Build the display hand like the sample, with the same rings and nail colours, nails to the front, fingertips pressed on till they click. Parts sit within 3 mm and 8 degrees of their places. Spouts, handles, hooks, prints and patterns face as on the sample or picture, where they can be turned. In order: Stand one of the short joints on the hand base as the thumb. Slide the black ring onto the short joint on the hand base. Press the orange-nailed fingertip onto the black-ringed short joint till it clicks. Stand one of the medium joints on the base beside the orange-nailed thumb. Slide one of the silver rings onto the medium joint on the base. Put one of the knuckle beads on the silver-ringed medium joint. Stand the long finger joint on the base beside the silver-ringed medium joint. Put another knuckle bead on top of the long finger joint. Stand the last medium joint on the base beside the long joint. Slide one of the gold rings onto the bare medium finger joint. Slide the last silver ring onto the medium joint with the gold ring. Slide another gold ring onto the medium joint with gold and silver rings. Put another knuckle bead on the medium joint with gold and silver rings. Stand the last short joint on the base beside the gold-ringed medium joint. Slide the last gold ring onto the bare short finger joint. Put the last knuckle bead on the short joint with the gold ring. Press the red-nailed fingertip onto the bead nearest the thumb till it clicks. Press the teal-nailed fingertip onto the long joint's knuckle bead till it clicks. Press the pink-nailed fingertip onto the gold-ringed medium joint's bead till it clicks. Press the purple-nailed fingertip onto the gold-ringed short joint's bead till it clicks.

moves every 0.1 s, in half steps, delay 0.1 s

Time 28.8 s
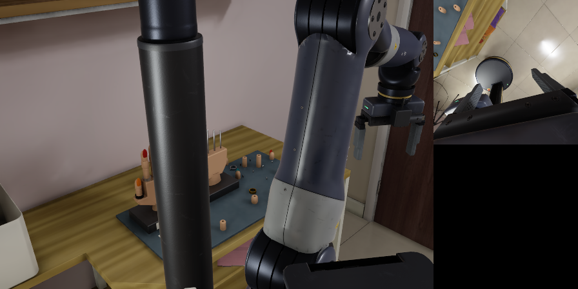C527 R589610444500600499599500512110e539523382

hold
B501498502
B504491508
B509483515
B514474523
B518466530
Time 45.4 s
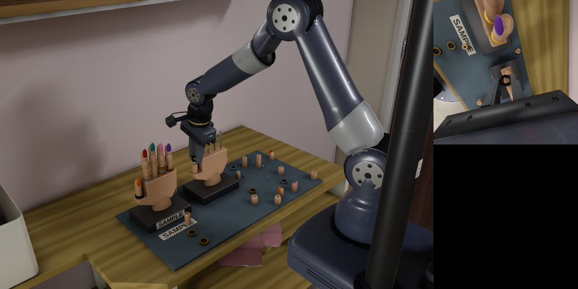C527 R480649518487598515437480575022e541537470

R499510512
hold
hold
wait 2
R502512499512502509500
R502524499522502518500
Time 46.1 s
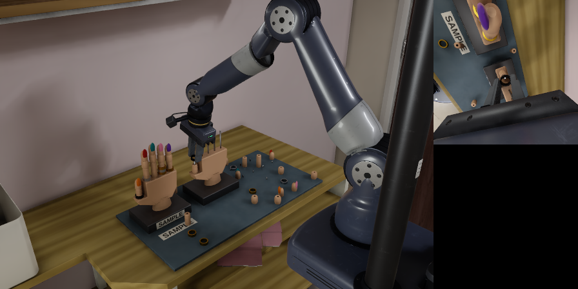C527 R479651520486598517436478573022e540539472

R503520497517500515500
R502512499505498503500
R499506502490500491500
R497502503478500482500
R499502504478500482500
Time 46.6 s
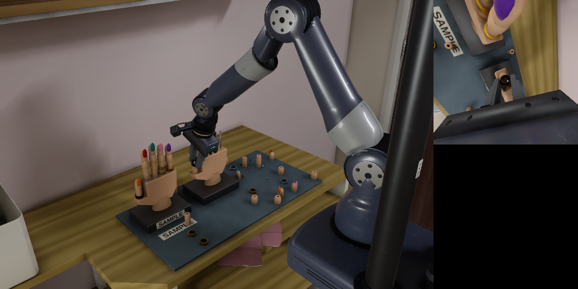C527 R479655520480595524438469572022e540539471

R502504501481500485500
R502506501481500485500
R502508499478500482500
R502518499483500485500
R502526499492500492500
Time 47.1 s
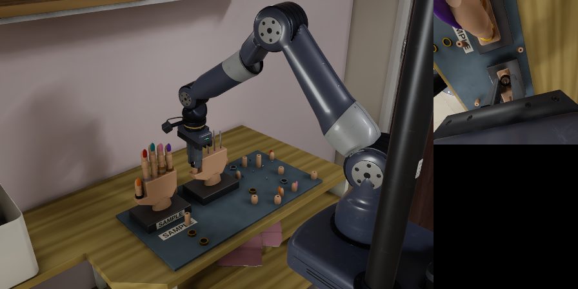C527 R479657520497600504435495576022e534546478

R502524499
R502516499
hold
hold
hold
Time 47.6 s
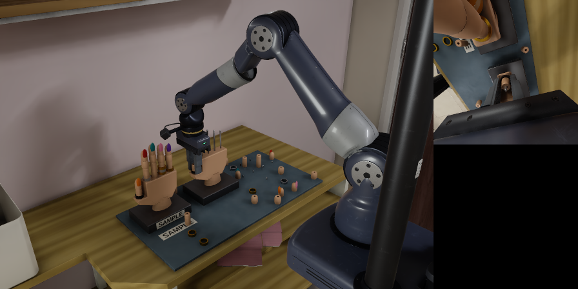C527 R479662520501600500435500576022e531550480

R502498501500500500510
hold
hold
hold
R502488499
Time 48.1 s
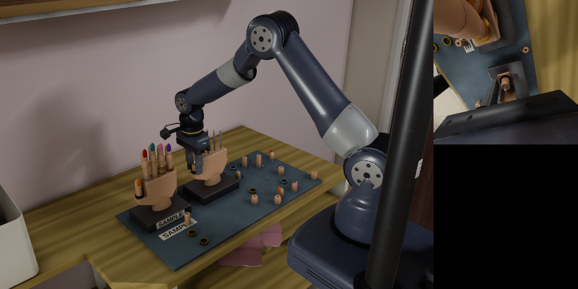C527 R479662520501600500435500576032e531550480

R502468499
R502444499499508502500
R502422499499520502500
R504410499500530500500
R506408500500536500500
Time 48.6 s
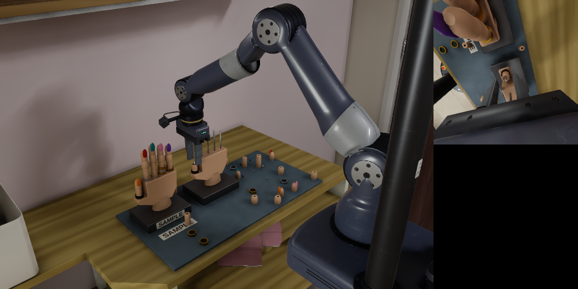C527 R479651520500600500440500580032e535545477

R509406498498538499500
R511404499498538499500
R517406498500538500500
R525410498500538500500
R540424498500536500500
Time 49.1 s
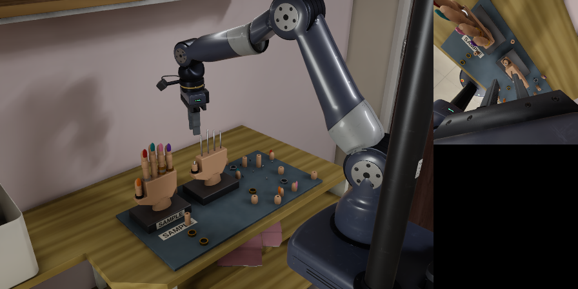C527 R481626520501600500472500596032e544536471

R560448499500536500500
R576484501500538500500
R581522500500538500500
R581546500500538500500
R579552500500536500500
